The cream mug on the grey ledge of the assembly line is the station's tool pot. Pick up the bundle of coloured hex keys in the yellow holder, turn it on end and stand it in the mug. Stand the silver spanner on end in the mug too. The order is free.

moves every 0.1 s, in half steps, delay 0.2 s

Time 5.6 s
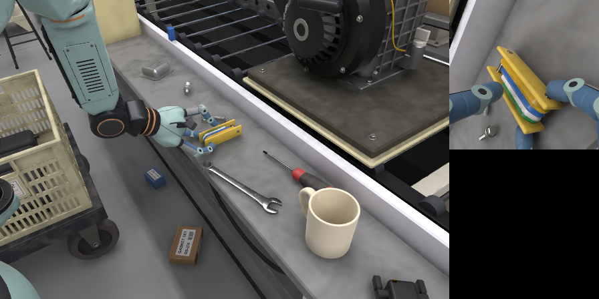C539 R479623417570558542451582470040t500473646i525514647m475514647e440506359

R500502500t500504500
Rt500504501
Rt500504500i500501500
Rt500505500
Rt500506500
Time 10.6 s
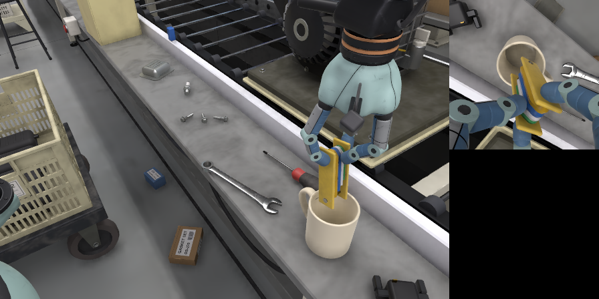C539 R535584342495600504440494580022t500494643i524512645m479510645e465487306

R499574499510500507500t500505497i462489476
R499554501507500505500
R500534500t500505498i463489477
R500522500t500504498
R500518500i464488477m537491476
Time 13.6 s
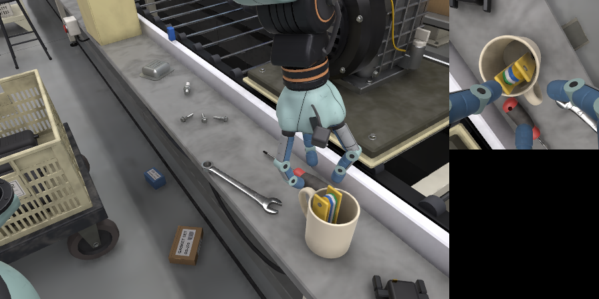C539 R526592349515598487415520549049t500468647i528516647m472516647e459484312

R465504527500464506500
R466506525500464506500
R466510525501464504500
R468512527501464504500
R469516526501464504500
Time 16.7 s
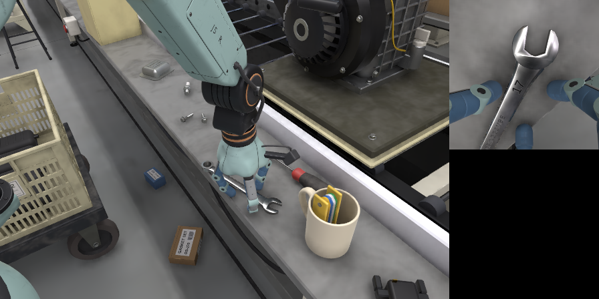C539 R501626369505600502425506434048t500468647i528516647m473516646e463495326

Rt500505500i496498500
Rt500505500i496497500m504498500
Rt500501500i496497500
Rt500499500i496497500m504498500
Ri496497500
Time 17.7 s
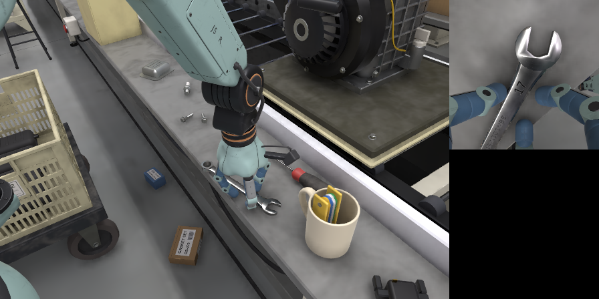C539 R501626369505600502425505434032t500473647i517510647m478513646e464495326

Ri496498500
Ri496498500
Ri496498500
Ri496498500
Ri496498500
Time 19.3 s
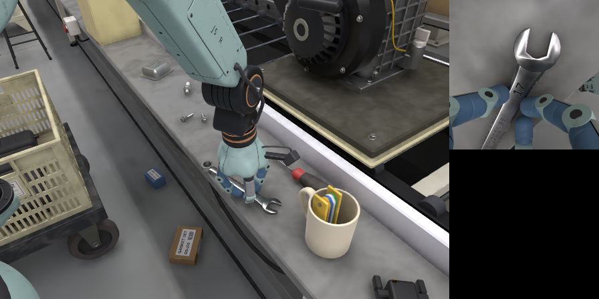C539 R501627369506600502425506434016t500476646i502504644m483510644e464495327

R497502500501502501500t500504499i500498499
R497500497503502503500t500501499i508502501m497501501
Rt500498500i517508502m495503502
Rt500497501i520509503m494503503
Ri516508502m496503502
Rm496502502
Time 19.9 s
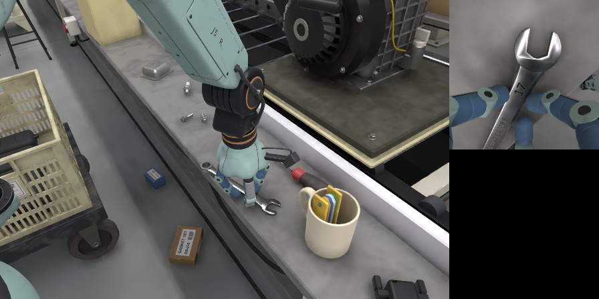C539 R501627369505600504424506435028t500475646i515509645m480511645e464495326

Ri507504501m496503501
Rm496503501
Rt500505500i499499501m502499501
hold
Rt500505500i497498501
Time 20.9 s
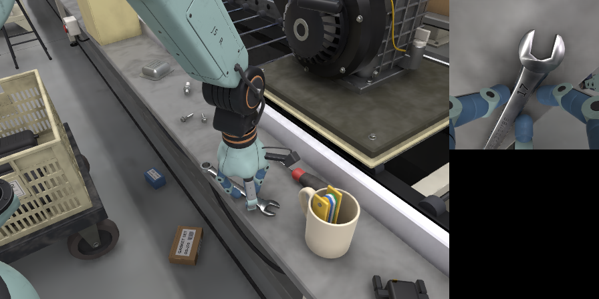C539 R501626369505600503424506435026t500476647i518510647m484509647e464495326

Ri496497500m504498500
Ri496498500m504498500
Ri496498500m504497500
Ri496498500m504497500
Ri496498500m504497500
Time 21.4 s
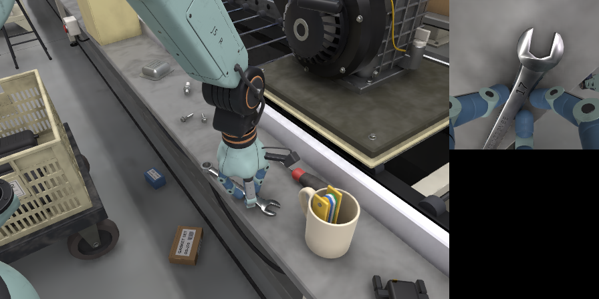C539 R500626369505600504424506435018t500476647i512507646m489507647e464495326

Ri496498500m504497500
Ri496497500m504497500
Ri496497500m504497500
Ri496497500m504497500
R501504501t500506498i494497496m506496496
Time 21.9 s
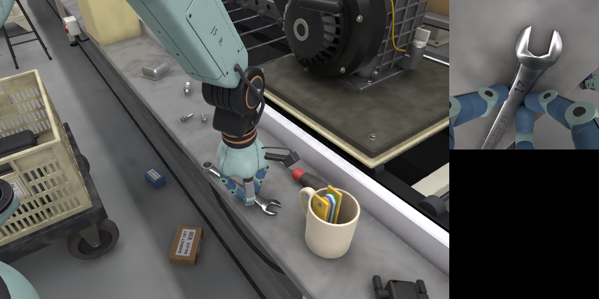C539 R500626369505600504424506435012t500475647i507504647m493505647e464494326

Rt500507497i493496495m507496495
Rt500508498i492496495m508495495
Rt500508498i491495495m509495495
Rt500507498m510494494
Rt500507498i490494494
Rt500507497i488494493m511493493
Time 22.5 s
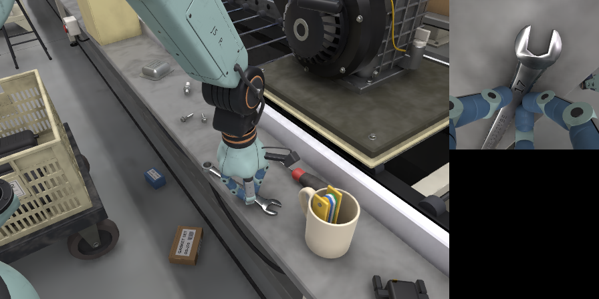C539 R501626369505600504424506435006t500480646i506503646m494504646e464494326

Rt500508497i487493492m512492492
Ri486492491m514492491
Rt500509496i485492490m515491490
R500504500t500510495i484491489
R500498500499500499500t500511495m516490489
R501492501496498496500
R500486503492498494500
R501480504489498491500
R503474506486496485500
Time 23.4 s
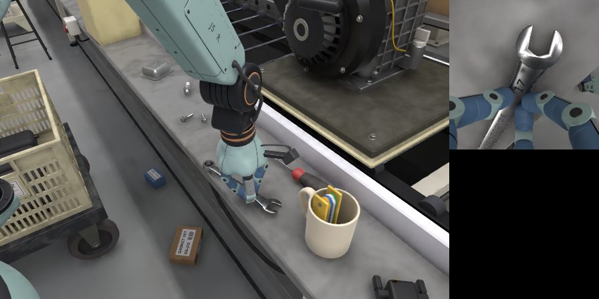C539 R501625369508600501425506434005t500480646i506503646m495502646e462493326

R501468507482494481500
R501462507478494476500
R502458509476494473500
R504460507477494472500
R505460509477492472500
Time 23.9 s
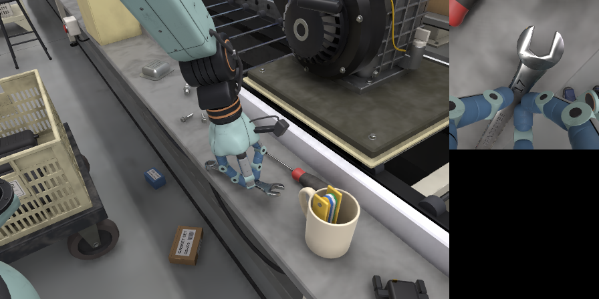C539 R502617370524596487429508430005t500480646i505502646m495502646e457491330

R505462509476492471500
R502464509476494471500
R500466506476496471500
R497468503477498472500
R494470503477500472500
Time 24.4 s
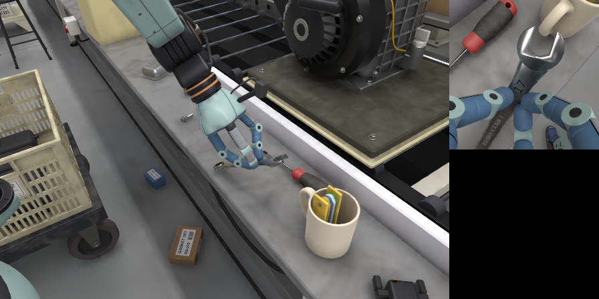C539 R504605372551580468437510423005t500480646i505502646m494502646e449490338

R496472504477500469500
R497476503477500469500
R499476501478500474500
R500464500487500482500
R502450496495502494500
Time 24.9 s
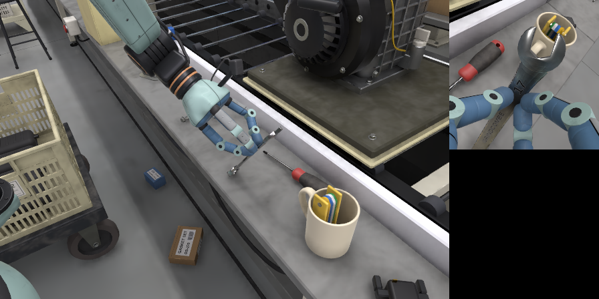C539 R503597372569556454439510421005t500480646i505502646m494502646e445495347

R512438484499504499500
R524432473499504499500
R536424459497504500500
R543418450497504500500
R551418443497506500500
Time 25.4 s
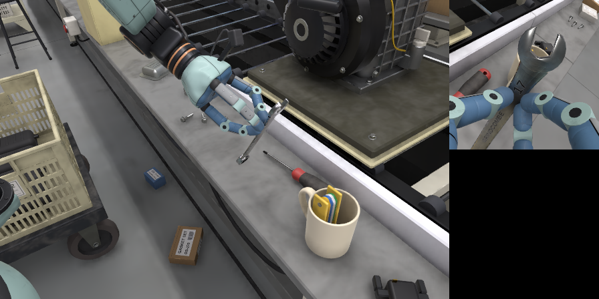C539 R508579366570552450437510423005t500480646i505502645m494502646e444487338

R555428436499506499500
R563446429499506499500
R567462425
R570478422497504500500
R568490424496506498500
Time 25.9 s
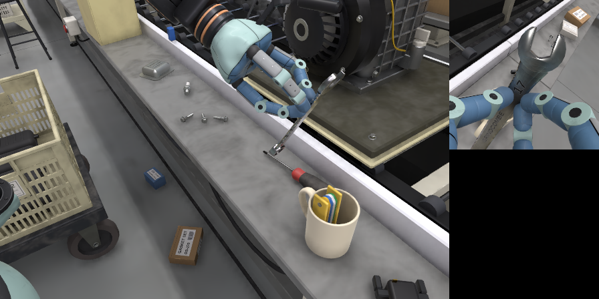C539 R524562348567551446434509426005t500480646i505502645m494502646e446478322

R558498436
R542500454499502499500
R521500475
hold
hold
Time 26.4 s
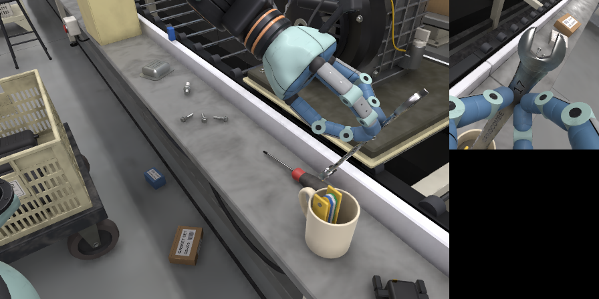C539 R537561333565550443431507428005t500480646i505502645m494502646e450478315

hold
R500500497495502494500
R503502494488502487500
R503514494485502484500
R502528496486502485500
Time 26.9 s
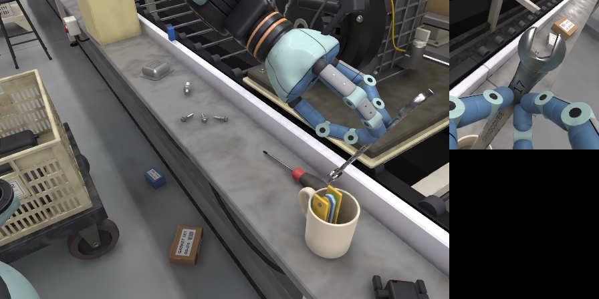C539 R537561332566546441431508428005t500480646i505502645m494502646e450479316

R500546500488500490500
R496558504492500494500
R494568505496500496500
R495572507497500497500
R497572506
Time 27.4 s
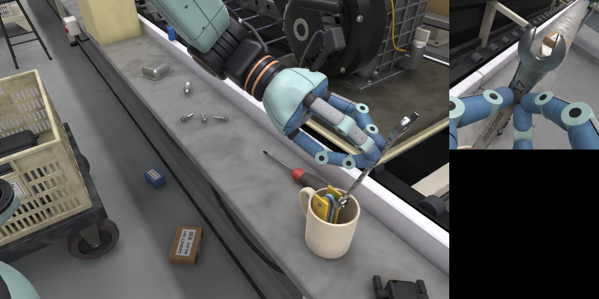C539 R537574332570532436431507428005t500480646i505502645m494502646e458489325

R497568506
R497550503
R497532500
R497522500
R500518500
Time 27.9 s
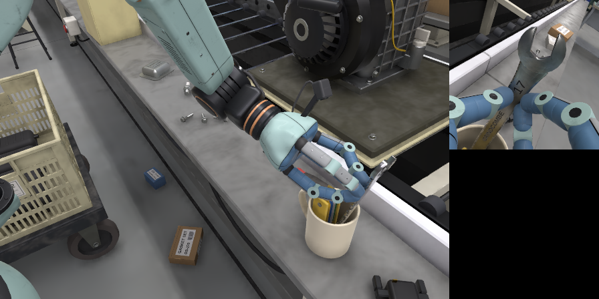C539 R536589333570531436431507428005t500480646i505502645m494502646e463498332

hold
R500502500
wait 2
Rm516492489
Rt500507497i493497495m508497494
Rt500499500i508505500m493505499
Rt500493500i518511501m483511500
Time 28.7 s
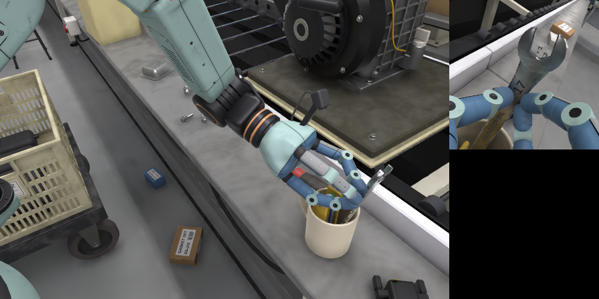C539 R536592333570532436431507428005t500480646i505502645m494502646e464500332

Rt500491501i519511502m483511501
Rt500493501
hold
hold
R499500501t500495500i505503500m494503500
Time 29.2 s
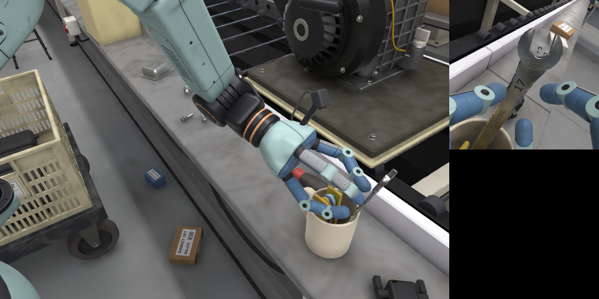C539 R536592333570532436431507428038t500472646i523513647m477513646e464500332

R493498507t500491500i508505500m491505500
R485494514
R478486520503500503500i505503500
R469476528505500506500
R457454536509500510500
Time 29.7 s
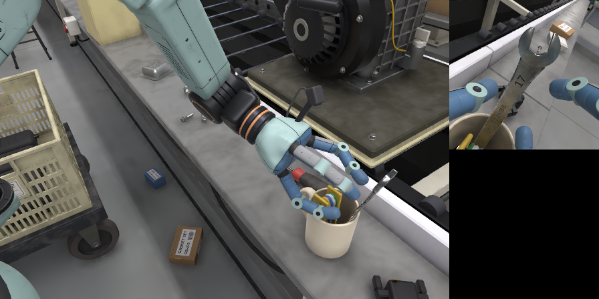C539 R533590336570533437431507428058t500463647i532518647m468518647e462498333

R447434546514500515500
R448418547513500518500
R454416542513502518500
R465428532514502515500
R473444524509500510500
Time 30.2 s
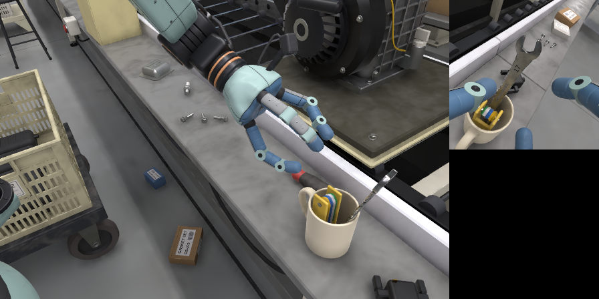C539 R521573347565548441431506428059t500463647i533519647m467519647e449484328

R487470512505500506500
R497490506
hold
hold
hold
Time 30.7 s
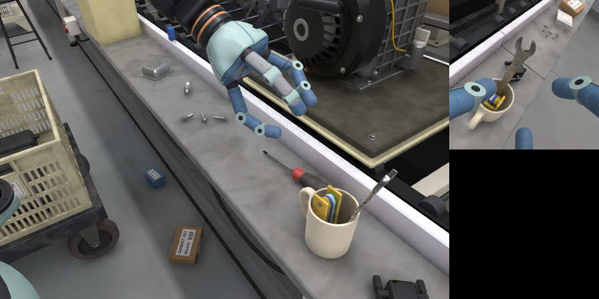C539 R517566351562554444430506428059t500463647i533519647m467519647e445479325

hold
hold
hold
hold
hold
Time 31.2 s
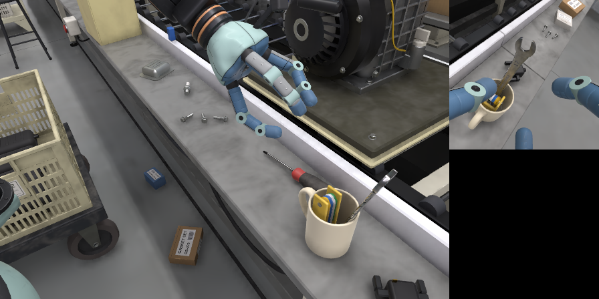C539 R517566351562554444430506429059t500463647i533519647m467519647e445479325

hold
hold
hold
hold
hold
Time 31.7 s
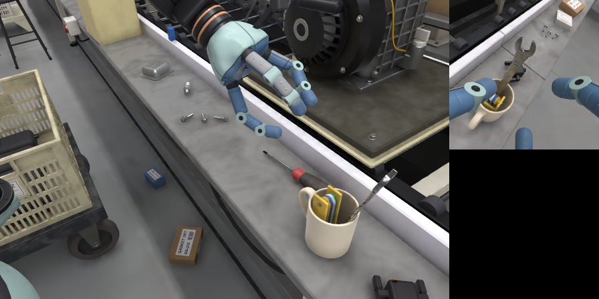C539 R517566351562554444430506429059t500463647i533519647m467519647e445479325

done
